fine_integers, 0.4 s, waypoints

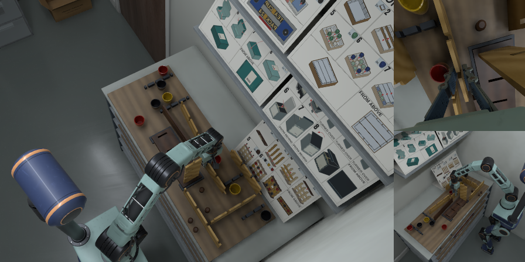R 555 143 76, 0 -1 -100, -100 2 0, 18. Base. Camera 78 -288 1744, 29 32 -90, 83 -55 7
55453,14302,7558,21908,-22456,82,1827,0,0,0

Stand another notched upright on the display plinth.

55445,14352,7523,21922,-22461,95,30,-15,11,-1
